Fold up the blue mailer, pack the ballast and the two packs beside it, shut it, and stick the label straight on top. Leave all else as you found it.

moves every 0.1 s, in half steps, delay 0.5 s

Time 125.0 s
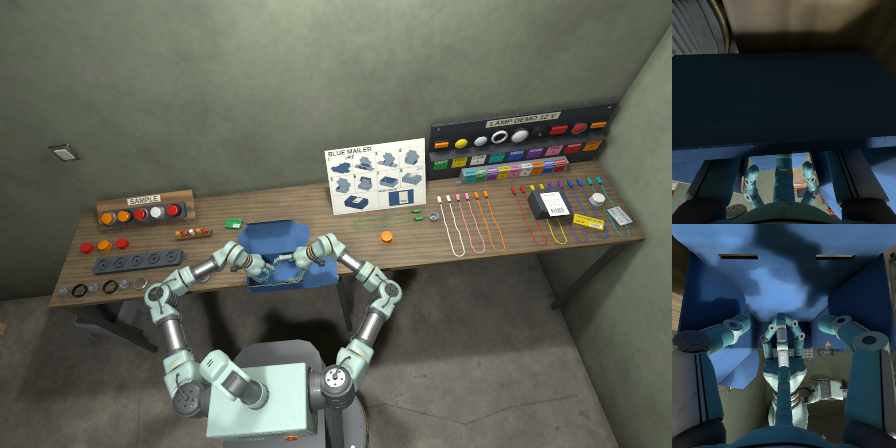C557 R413832414421562496474461412085t500449647i543526647m457525646e510815372 L391845414532594509448510585000t500504642i504494643m493496646e316789367

R562496501t500505499i496497500m504498500
R589490503t500505500i496498500m504498500
R600482500t500504500i494497500m506497500
R597474494t500517497i479488495m521488495
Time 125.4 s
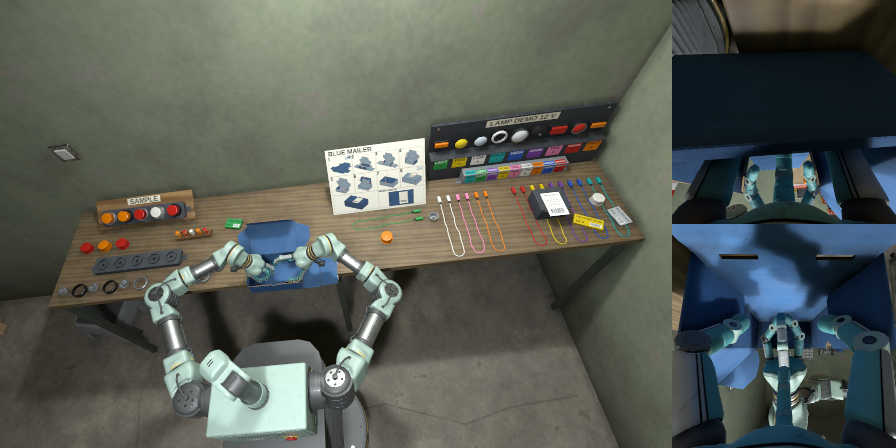C557 R413832414421562496474461412084t500449647i543525647m457525646e510815372 L391845414532594509448510585000t500504642i504494643m493496646e316789367

R594470486t500528492i467481487m534481487
R587480471t500498501i504502501m496502501
R574492464
R546502471
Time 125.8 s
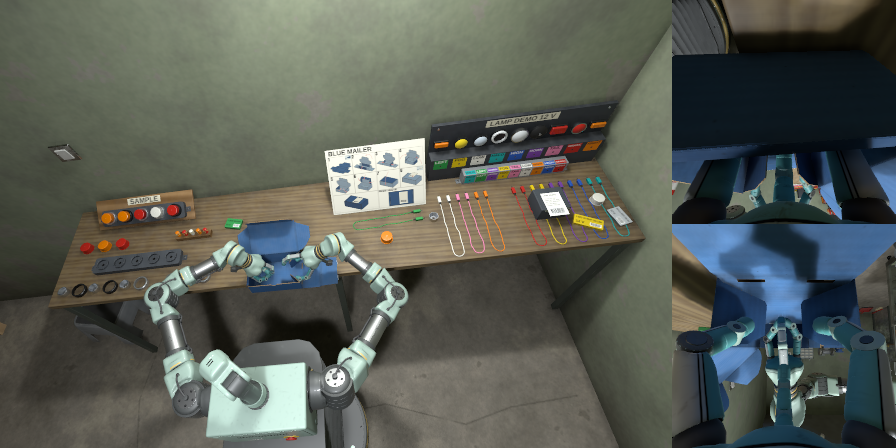C557 R425831414421562496474461412072t500456646i538522646m462522646e518814368 L391845414532594509448510585000t500504642i504494643m493496646e316789367

hold
Ri503502500
hold
L497498500500500500500t500494497
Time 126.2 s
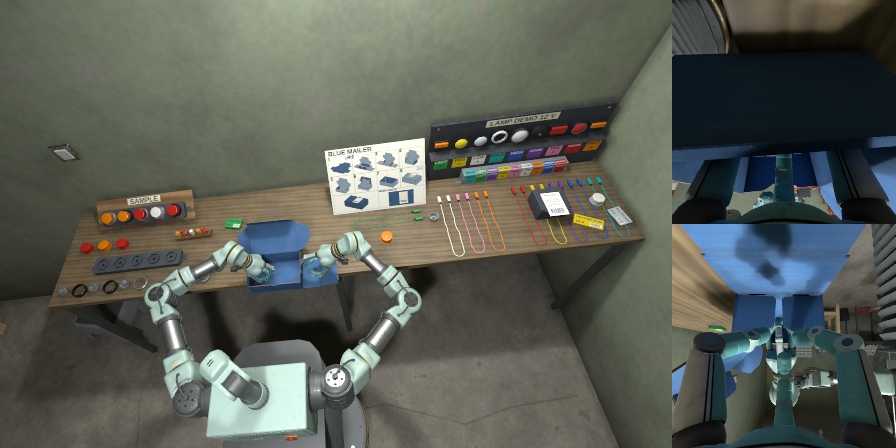C557 R440828411421562497474462412051t500464646i528516645m472516645e528811360 L391845414532594509448510585000t500504642i504494643m493496646e316789367

hold
hold
L499500498m517509489
hold
R502498493504500499500t500501500m501500500 L499504496t500493497i489509492m516508490
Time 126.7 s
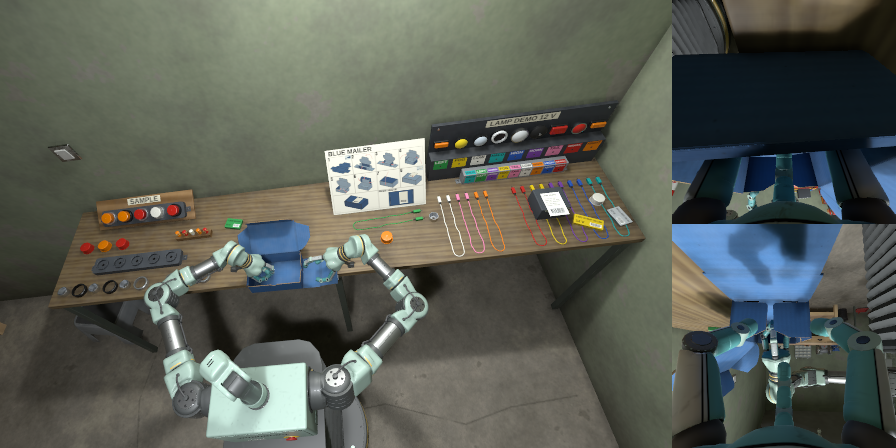C557 R443828409421562496474461412068t500458647i537521647m463521647e531811358 L391845414532594509448510585000t500504642i504494643m493496646e316789367

R511508478522498498500t500507498i491495498m509495498 L501518494498500501500t500494497i490509493m515508490
R518518462540494496500t500503500i497498500m503498500 L499530493496500501500t500495498i491508494m513507491
R519526454555494495500t500509499i489494498m510494498 L501532492t500496498i492508495m513507492
R515528452561492492500t500499501i502501501m498501501 Lt500496499i493507495m512506492
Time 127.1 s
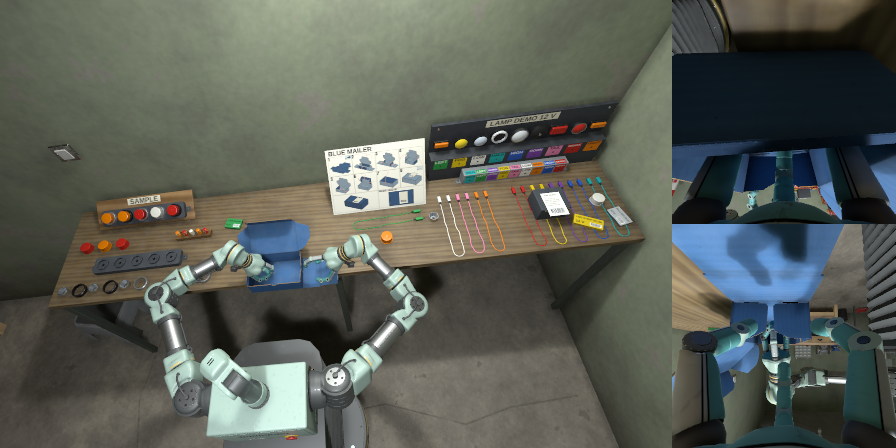C557 R443828409421562496474461412069t500458647i537521647m463521647e531811358 L391845415532594509448510585000t500505643i504495644m493497646e316788367

R512528454562492491500 L499532493
R509528457563492493500 Lt500495498i491508494m514507491
R510528458562492494500t500498500 Lt500494498i490509493m515508490
R510528458562492494500 Lt500494498m516509490
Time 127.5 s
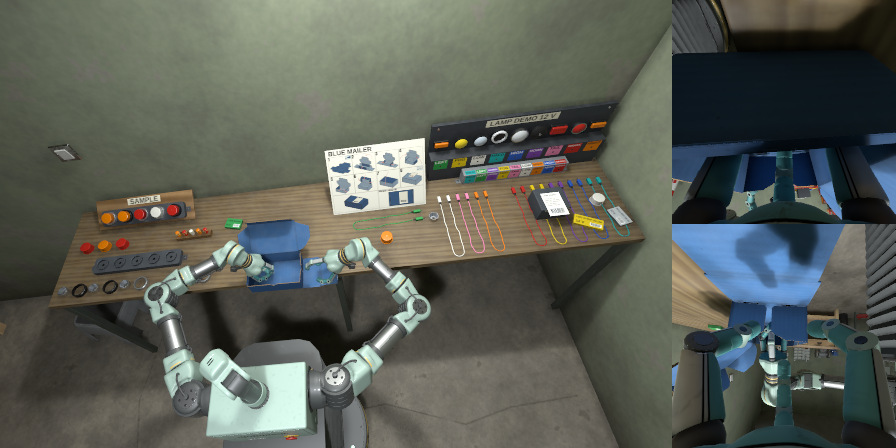C557 R444830406422563503475474407058t500462646i532518646m468518646e536813352 L391845415532594509448510585000t500505643i504495644m493496646e316789367

R510526461561494492500 Lt500493497i489510492m517509488
R510526461561494492500
R510526464561494492500
R511526466562492494500 Li488511492
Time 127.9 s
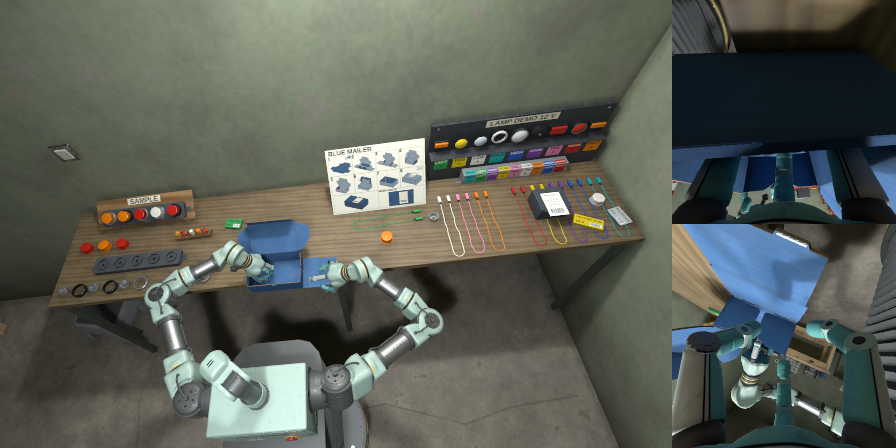C557 R447835399424561523479510403061t500462647i533519647m467519647e544814340 L391845415532594509448510585000t500504642i504494643m493496646e316789367

R511526468562492494500 Lt500492497m518510488
R509524473556492493500 Li487511491
R504516479539494494500
R501506489 Lt500493497
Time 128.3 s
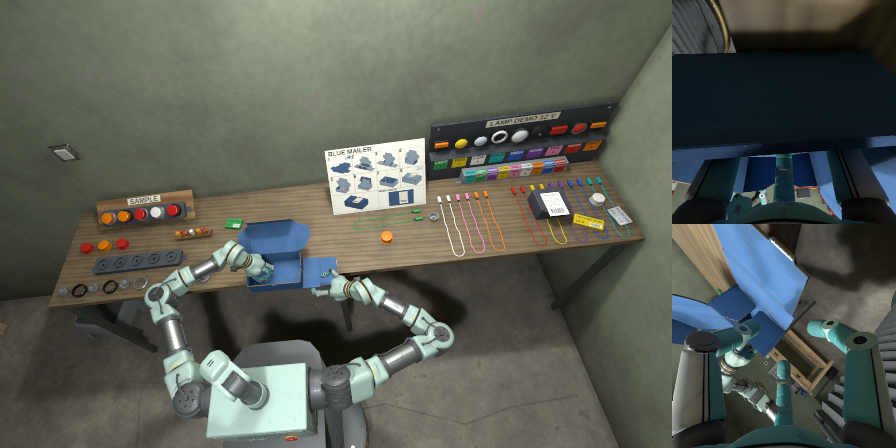C557 R449840393426553540483544412062t500461647i534519647m467519647e550815328 L391845415532594509448510585000t500504642i504494643m493496646e316789367

Li488511492m517510488
R499498498503500500500 Li489511492
Lm516509489
Lt500494498i489510493
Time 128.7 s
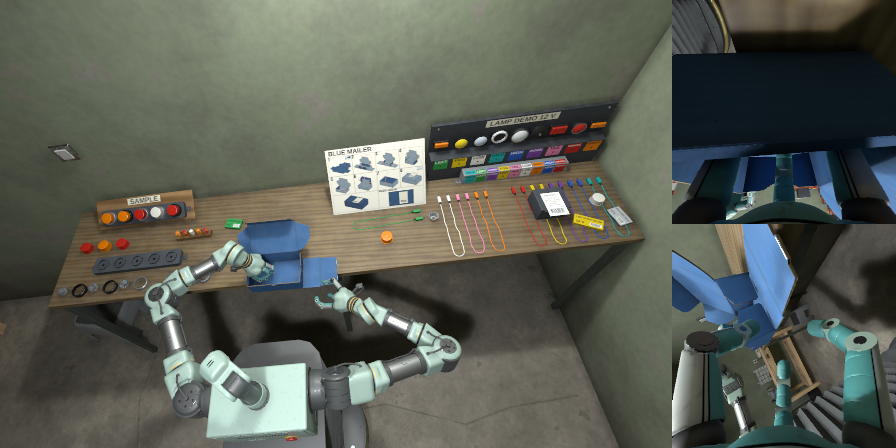C557 R451844389425540553489571431062t500461647i534519647m467519647e553816318 L391845415532594509448510585000t500504642i504494643m493496646e316789367

hold
R497524500
R496562501500500503500
R496590501499500506500
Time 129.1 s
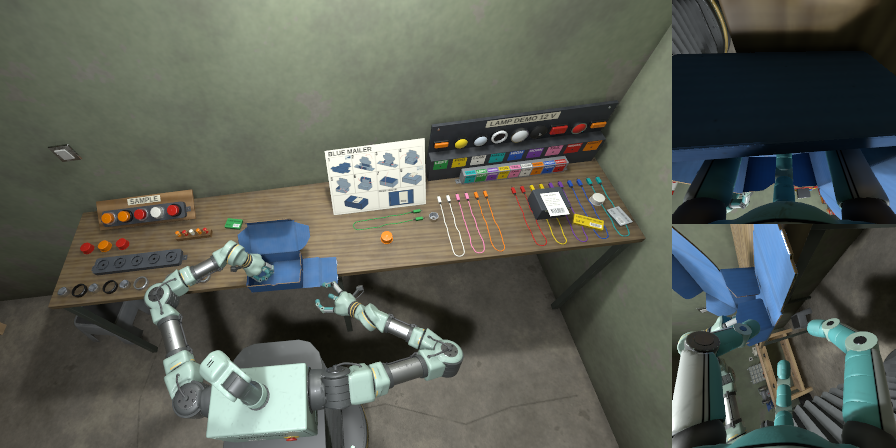C557 R451844388425537555490576435062t500461647i534519647m467519647e554817317 L391845415532594509448510585000t500504642i504494643m493496646e316789367

R497596503498500507500e481570482 Li490510493
R498578501499500506500e482558484 Lm515509490
R498554504499500506500e485542491
R498530507e491520502 L500532490
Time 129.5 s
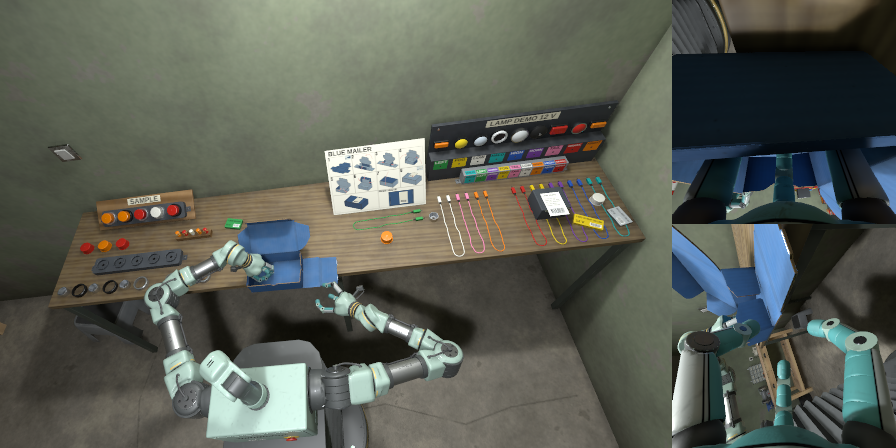C557 R451846388425537555490576435062t500461647i534519647m467519647e553819317 L391845415532594509448510585000t500504642i504494643m493496646e316789367

R497516515e493510513
R496504524e493504521
R497500531e493498529
R496496537e493494533
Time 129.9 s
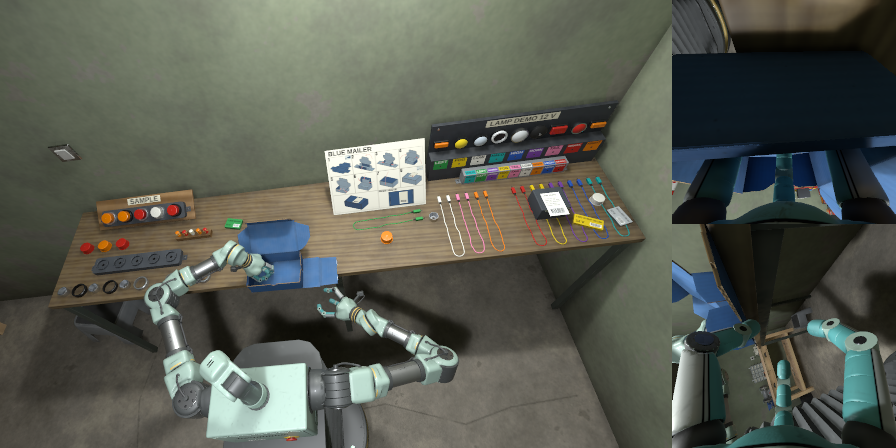C557 R451861388423534554487575435062t500461647i534519647m467519647e550828314 L391845415532594509448510585000t500504642i504494643m493496646e316789367

R497494541e493490539
R498484535e493488533
R499466524e500480523
R496450511e504476515
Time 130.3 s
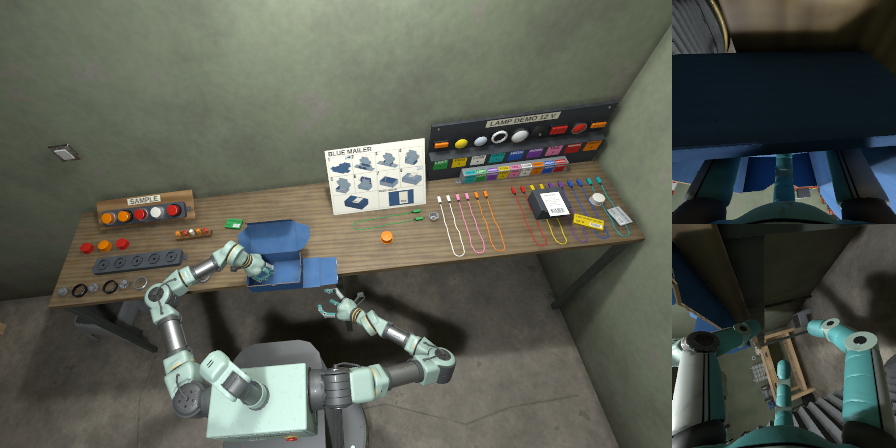C557 R451864391423533555486575435062t500461647i534519647m467519647e549830317 L391845415532594509448510585000t500504642i504494643m493496646e316789367

R493442503499500498500e504478512 L501532489
R487438500499500496500e503482513
R482440499e498488517
R474442500499500496500e493494523
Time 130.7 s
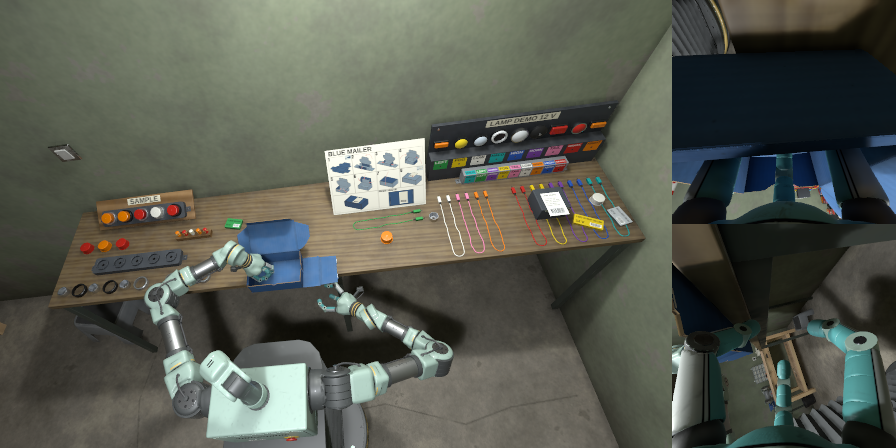C557 R450863397423533555486575435062t500461647i534519647m467519647e548828321 L391845415532594510447509585000t500504642i504494643m493496646e316789367

R466448499499500496500
R458452498t500499500 Lt500495498
R452458498499500496500t500499500
R448464496
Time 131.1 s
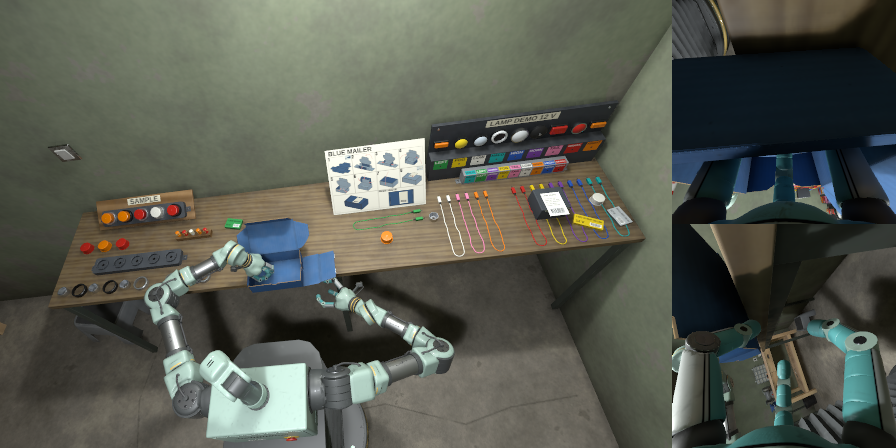C557 R449854398424534555486575435061t500462647i534519647m467519647e549825323 L391845415532594510447509585000t500504642i503494643m493496646e316789367

R445470495502500496500 Lt500494498i489510493m516509489
R443476497t500499500 Lt500493497i488511492m518509488
R441482496 Lt500492497
R451478503505498496500e464518547
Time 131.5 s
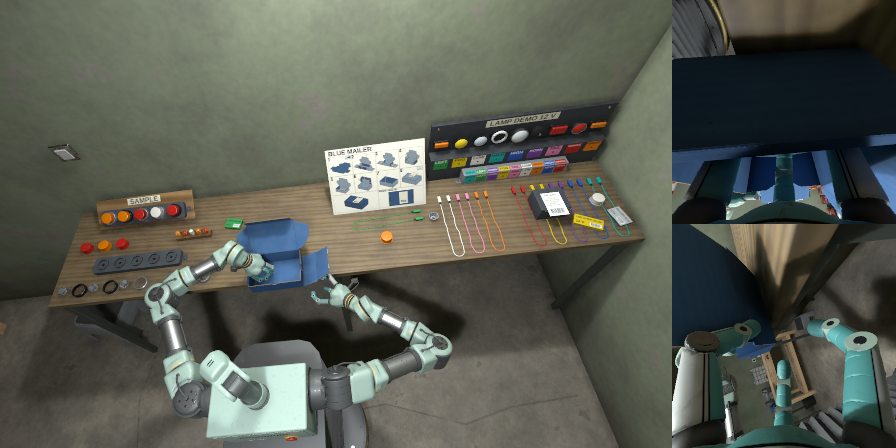C557 R444846398424535555488575435061t500461647i534519647m467519647e547827328 L391845415532594510447509585000t500504642i503494643m493496646e316789367

R466468515515498493500e473502543
R483460521525498490500 Lt500493497
R493460521532498489500 Lm517509488
R496464511540496489500e493512501 Li489510492
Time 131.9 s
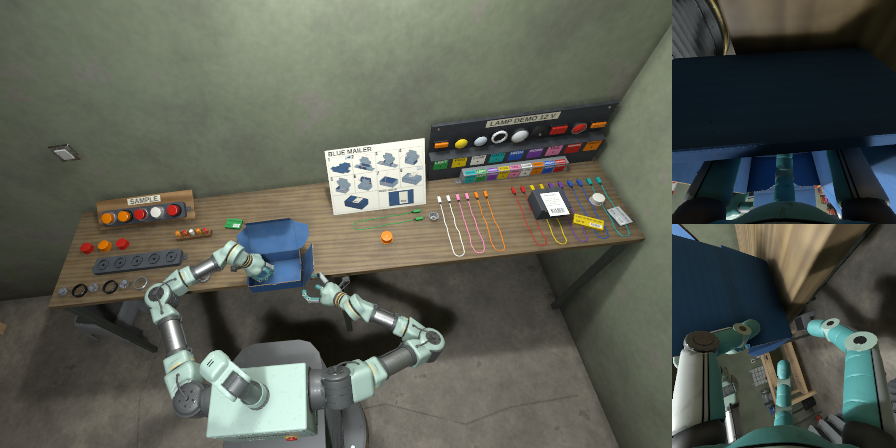C557 R436841397425536555489576436062t500461646i534519647m467519647e540832335 L391845415532594510447509585000t500504642i503494643m493497646e316789367

R498472504544496491500t500497501e487534484
R494482499534498491500t500498501e483544485 Lm517509489
R483490498518500493500e473540501
R473496498498500494500e468524523 Lm517509488
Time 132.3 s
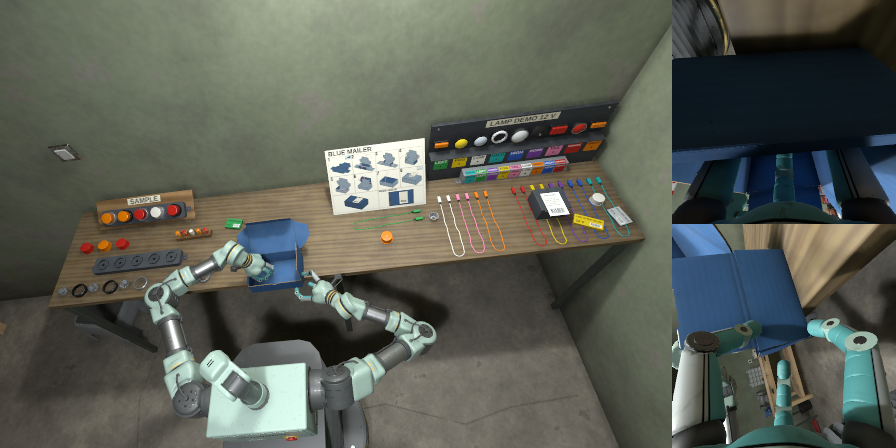C557 R431837400426534558492581442060t500463646i534519647m467519647e537833340 L391845415532594509447509585000t500504642i503494643m493496646e316789367

R470500498485502494500e467506539
R473504498474502493500
R476508499467504493500
R479512499462504494500t500501500 Li488511492
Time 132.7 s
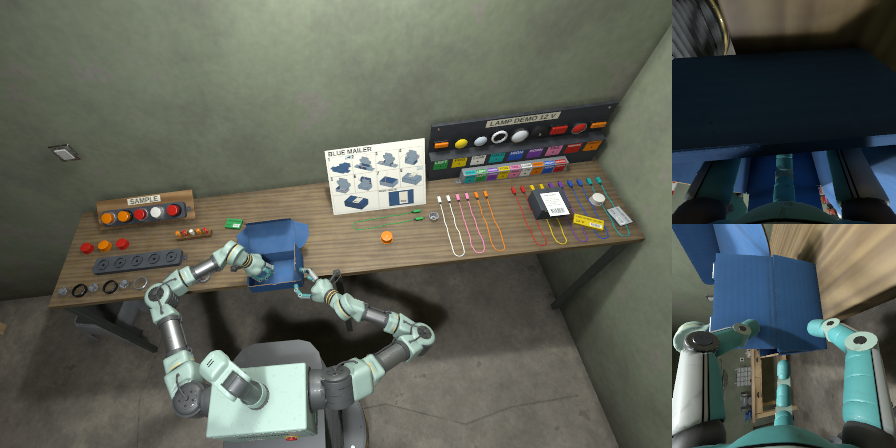C557 R430832401427525563497592461062t500460647i534519647m467519647e535838338 L391845415532594510447509585000t500504642i503494643m493497646e316789367

R482518499461504496500t500501500i499500500m501499500
R483516498459504497500t500507499i490497498m508495498
R484506500453504499500i489498498
R486494501450504502500
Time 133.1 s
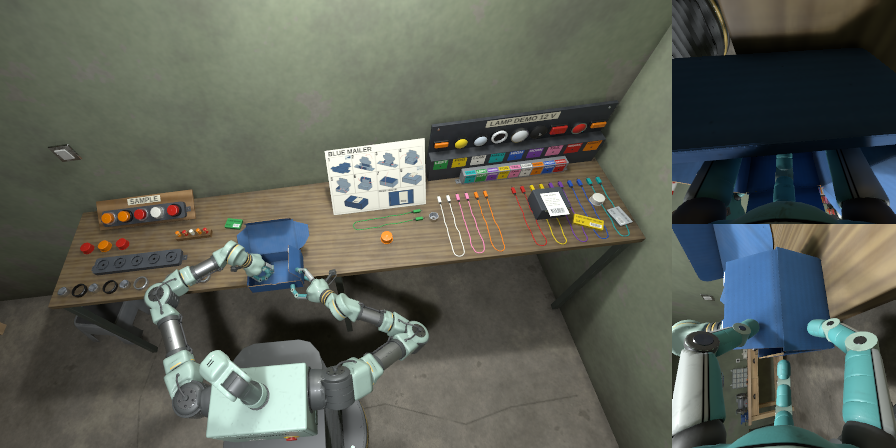C557 R427832400428532562500589454063t500460647i534519647m467519647e530838345 L391845415532594510447509585000t500504642i503494643m493497646e316789367

R486488501446504503500
R487486500445504505500
R487486500445504505500
R487486500445504505500
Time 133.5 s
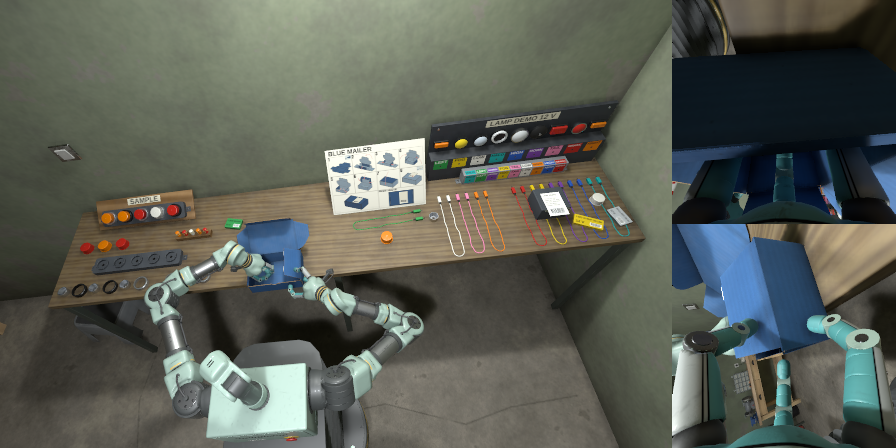C557 R425834400431545556500578437061t500459647i538514646m471517646e527834351 L391845415532594510447509585000t500504642i503494643m493497646e316789367

R488486502445504505500
R491492505457496507500
R495498509474482513500
R499502521492470519500 Lm518509488
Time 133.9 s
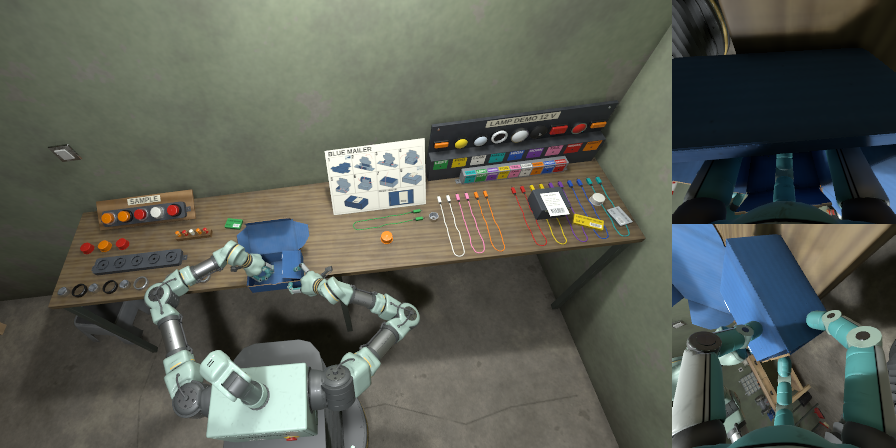C557 R424832401432559544497557418057t500465646i542513646m474516645e523828358 L391845415532594510447509585000t500504642i503494643m493497646e316789367

R501506533502462524500
R501508546507460525500
R499510557510458525500 Lt500492497
R501510566511458527500
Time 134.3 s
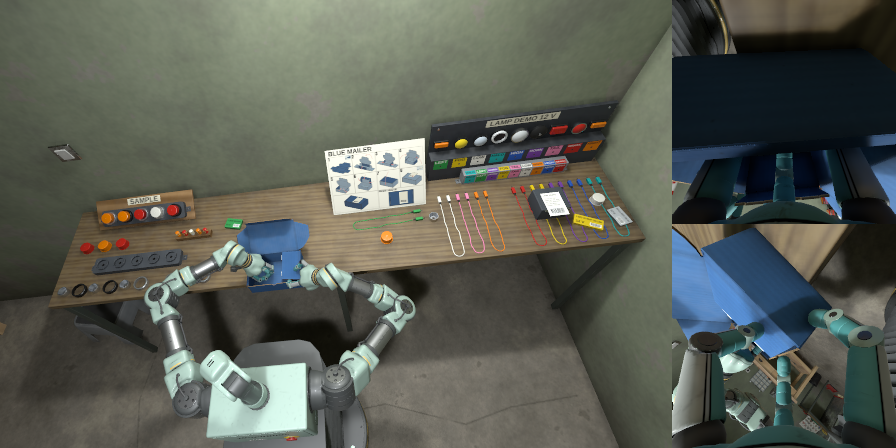C557 R424830401431567527496535406056t500467646i543513646m474515645e521825362 L391845415532594509447509585000t500504642i503494643m493497646e316789367

R502508573513458526500t500499500
R504510559510468522500
R505514532507480518500 Lt500493497m517509488
R505514509t500503499i492492499m507498499 Li489510492
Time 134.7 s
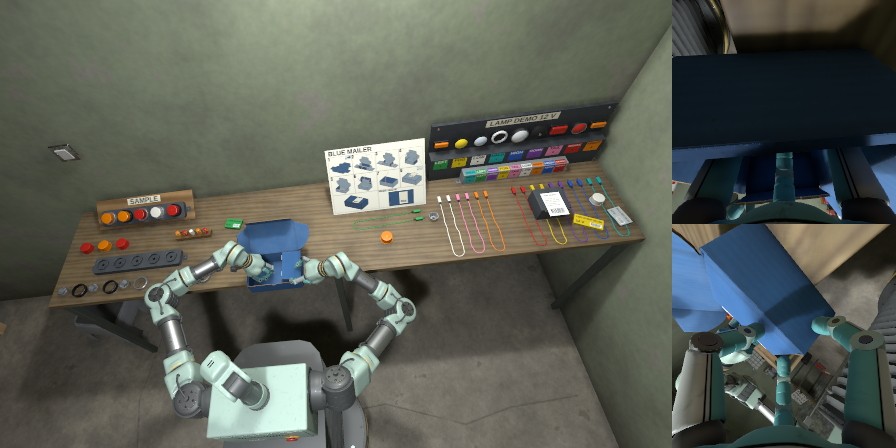C557 R426830405420559512513535407056t500467646i537523646m474515645e520828361 L391845415532594510447509584000t500504642i503494643m493497646e316789367

Rt500505499i492492499m509498498 Lm517509489
Rt500506499i492492499m510498498
Rt500507499i492492498m511498498
Rt500508498i490492497m512497497
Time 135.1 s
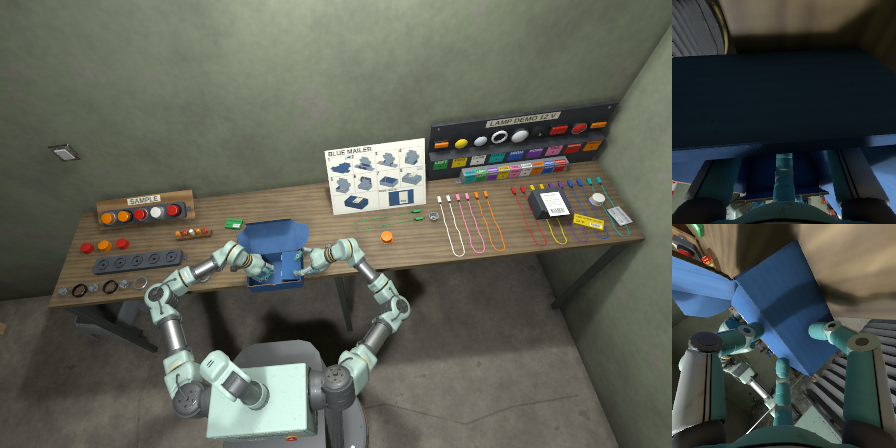C557 R426831415413549496528543414053t500466646i530521645m471515646e515828364 L391845415532594509447510585000t500504642i503494643m493496646e316789367

R496504501t500508498i489491497m512497497
Rt500509498i488491496m512497496
Rt500509498i488491496m512497496
Rt500509497i488491495m512497495
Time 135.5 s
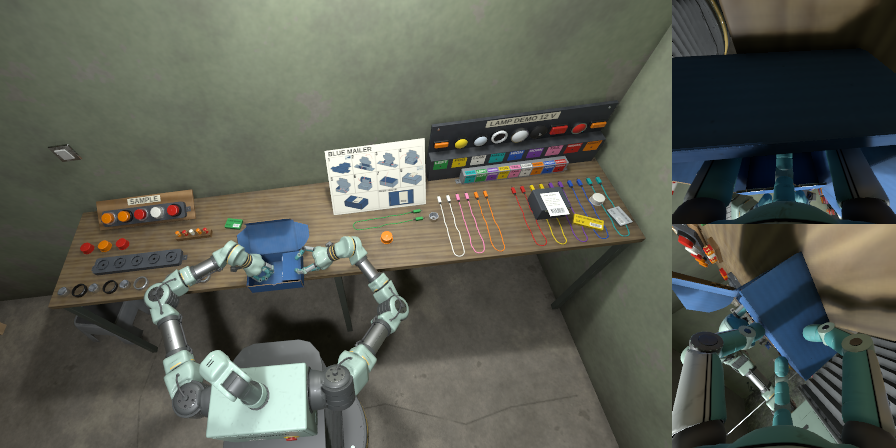C557 R427832415411546494528545415046t500468645i526518645m473512645e516829363 L391845415532594509447509585000t500504642i503494643m493496646e316789367

Rt500505498i492494498m507500498
Rt500502500i497497500m503503500 L501526492
Rt500499500i500499501m500504501 L501500492t500497500i494507496m511506493
R493506501498500501500t500498501i502500502m498505502 L505472491496500498500t500504503i502503501m503501498
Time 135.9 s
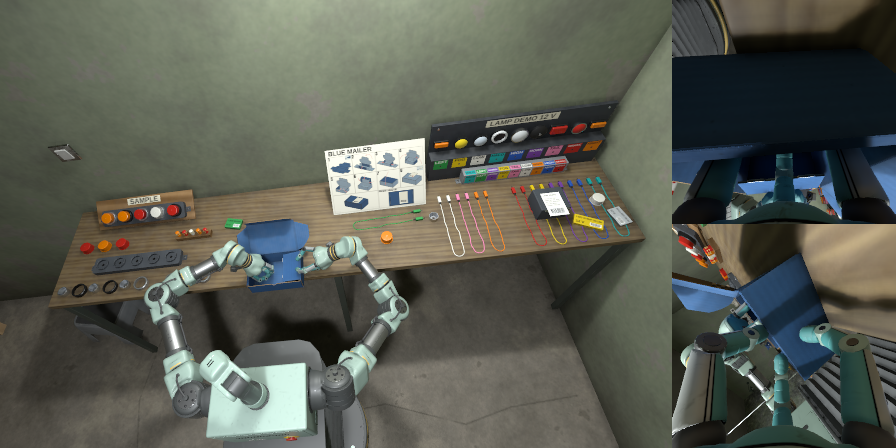C557 R428832415411546495528545415036t500473645i523515644m478509644e516829363 L391845415532594509447510585000t500504642i503494643m493496646e316789367

R494506502498498501500t500497501i503500502m497506502 L518444493497500493500t500508504i507500503m497498500
R494506502i505501503m497506502 L532422498500500484500m497497501
R498504501500498500500t500498501m498505501 L542412497501500479500
R498504501t500498501 L546414499502500478500i502499501
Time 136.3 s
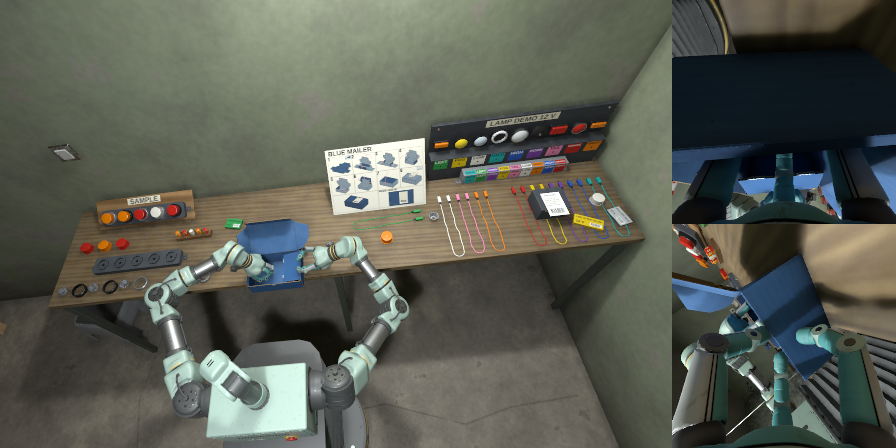C557 R428832415411546495528545415032t500474645i520513643m479507644e516829363 L391845415532594509447510585000t500504642i503494643m493496646e316788367

Ri503501501m499504501 L547416501500498477500
Rt500500501i500500501m503502500 L547426501501498479500
L550460501500500484500
Rm503501500 L550498501501500489500
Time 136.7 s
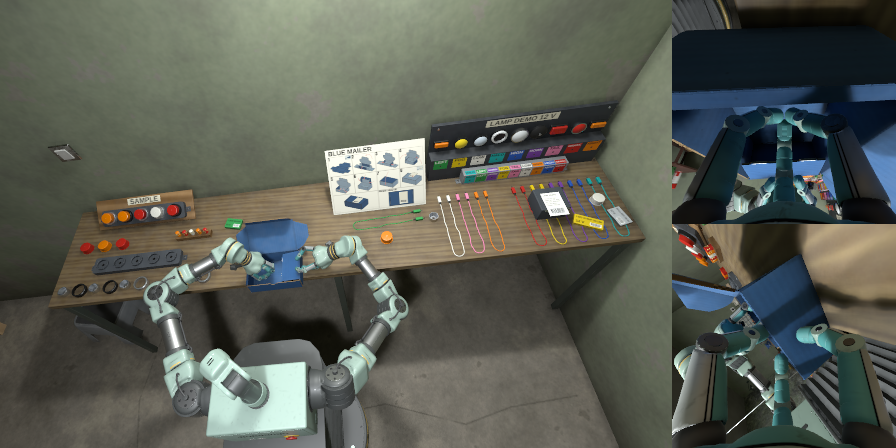C557 R427832416411545494529545416038t500472646i522513645m475511646e515829364 L394837414536593508448513584007t500512646i509495646m490495646e317785367

L540532502499500493500
L528548500501500494500
L514558499
L509562498501500494500
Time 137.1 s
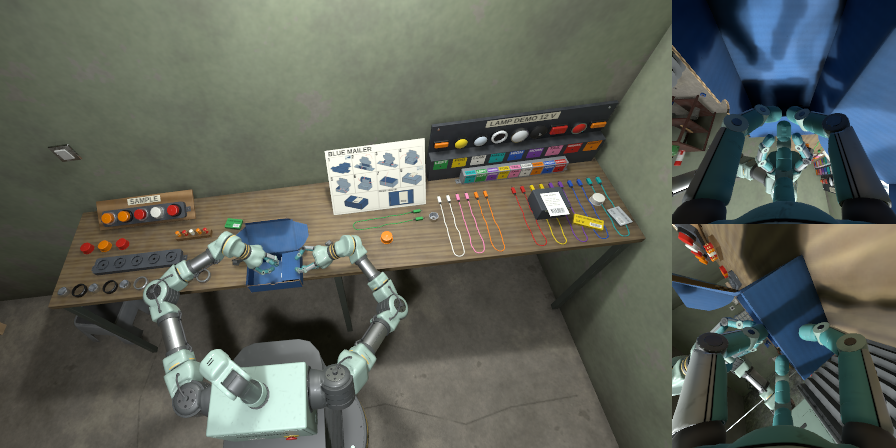C557 R427832416411545493529546416042t500471646i525514646m474512646e515829364 L402824414548587509449519584009t500512646i510494647m489494647e319783368

L512564498501500492500
R499504498498500501500 L514560499501500489500
R500502500496500508500 L520552499502500480500i502500501
R502502499497500515500 L523544500502502470500
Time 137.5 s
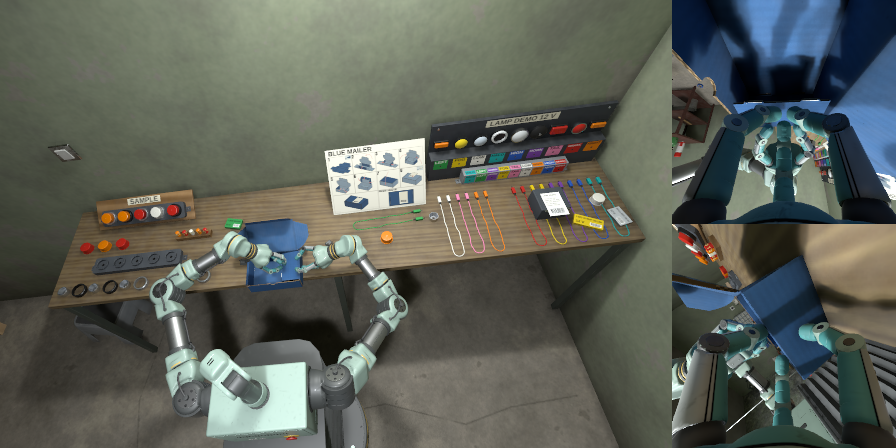C557 R427832416411545493529546416041t500471647i524514647m474512646e515829364 L409828415551585509450521584009t500512646i510494647m489494647e322788370

R504502499496500521500 L523540500503502462500
R504502499498500522500t500498499i503502500m498503500 L523534500503502459500
R504502499498500517500 L520524499503502469500
L519514498m498499500
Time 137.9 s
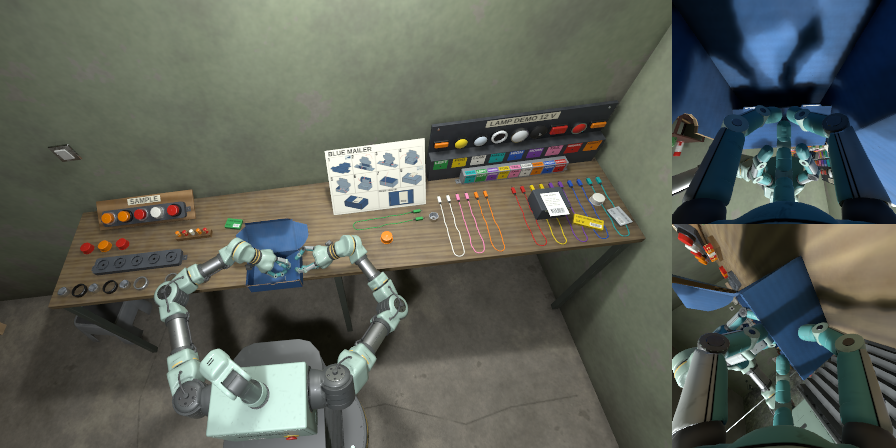C557 R427833416411545493529546416041t500471647i524514646m475513646e515829364 L411838415555583509452523584008t500512646i510494646m489494647e321797370

L522510498
R499498498 L523510500t500504502i504500501m494497502
R496492498 L522510498498500501500m493496504
R493486498t500501500i498499500m502499499 L519510498t500505503i505499502m492495505
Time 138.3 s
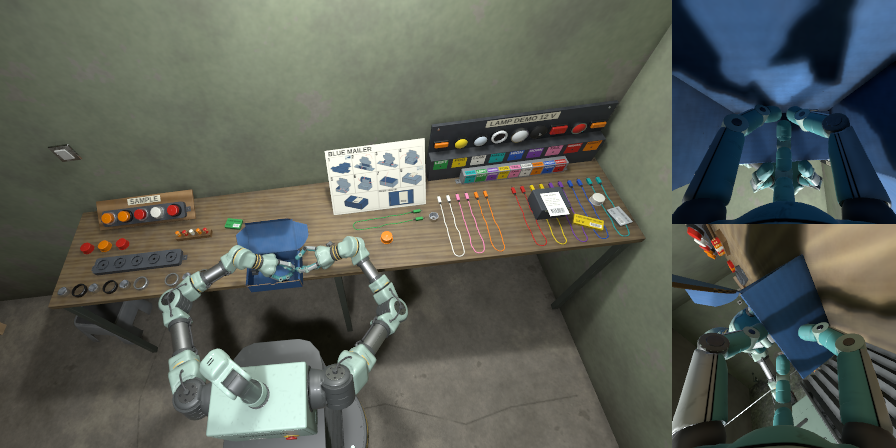C557 R428833416407535492525547415043t500470647i524514646m474514646e515834362 L416844416571570509458531585006t500511646i509494646m491495646e318810367

R490480498t500499500i500500501m499500500 L517510496i506498503m491495506
R490478498i498499501 L519510495t500506503m490494506
R490482498 L520510497t500506503i506497503m488493506
Ri492496500 Lt500507503i507497504m487492507
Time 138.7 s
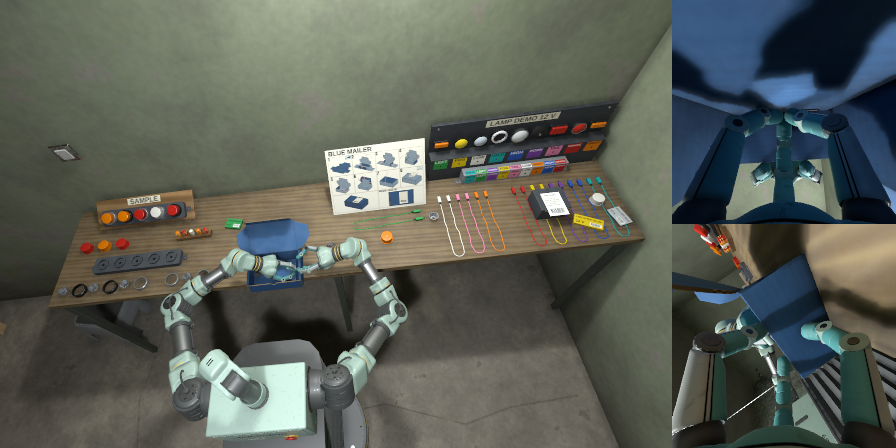C557 R429833416406533492524548415047t500469646i527516646m473515646e515834361 L418844416574566510460532586002t500510645i508495645m494497643e319812367

Ri489494499 Li507496504m486491508
Ri487493498 Lt500507503m484491508
Ri486492498 Lm483491508
Ri485492497 L511512494t500507503i507499503m482490508
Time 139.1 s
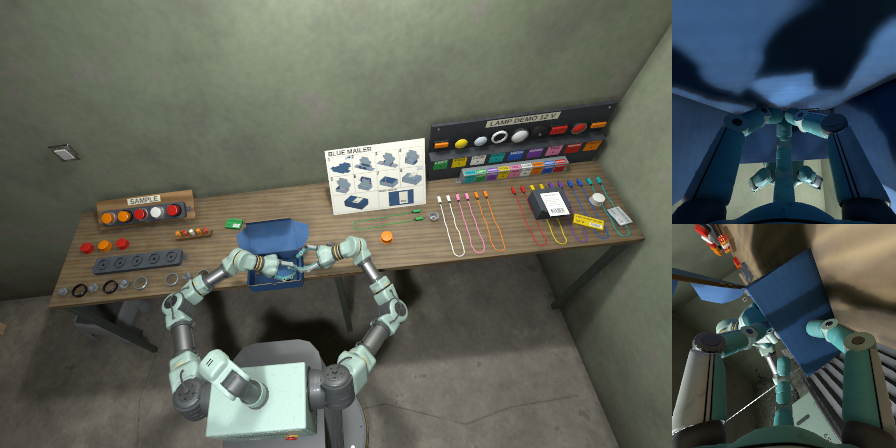C557 R428830416406534493524547415053t500468646i535520647m473515646e515832362 L418844416574566510459532585002t500510646i509495645m494497643e320812367

Ri485492497 Lt500508504m482490508
Ri485493497 Li508501503m481489508
R499498498500500500500 L499498498500500500500m481489507
Ri488495498 Lt500509503i508502502m481490506
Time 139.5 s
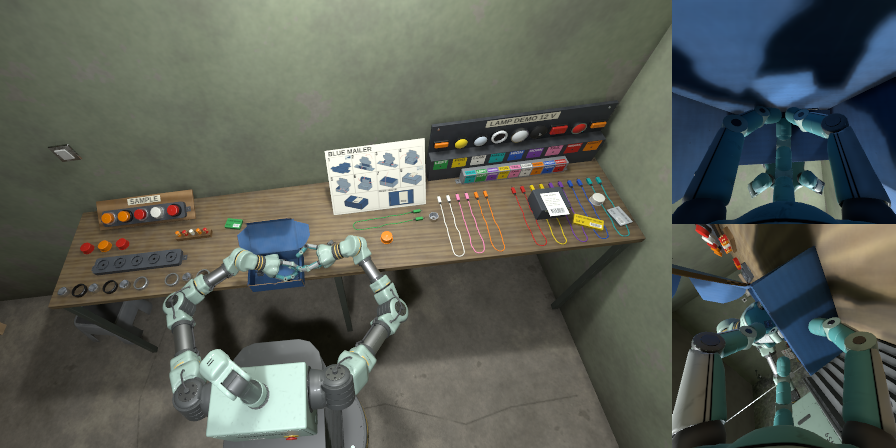C557 R429830417406535493524547415053t500468646i535519648m472515646e515832362 L420844416574566510460532586004t500511646i510492647m494496644e321812367

hold
Ri494497499 Li507502501
Ri497499500 Li506502501m487494504
Ri499500500 Lt500504502i505502501m489495503
